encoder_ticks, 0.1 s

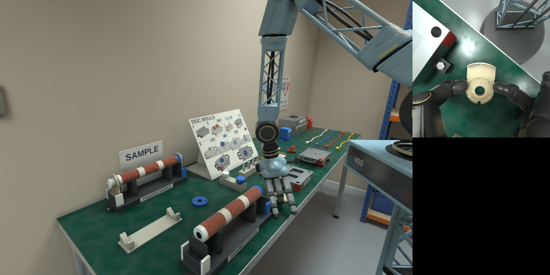R joints 45 44 -1 135 -37 14 -94, 289 -304 8, -24 1 -97, 8 100 0, 50, tips 0 -39 160, 30 124 157, 0 34 161, -30 125 157. Torso joints 547. Base. Camera 542 486 482, 4 -96 -28, -100 -4 0
2558,2547,2032,3588,1622,2207,977,50,0,-39,160,30,124,157,0,34,161,-30,125,157,547,0,0,2048

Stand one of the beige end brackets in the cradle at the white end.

2568,2511,2046,3600,1629,2232,970,34,0,-34,162,30,117,163,0,25,158,-30,118,163,547,0,0,2048
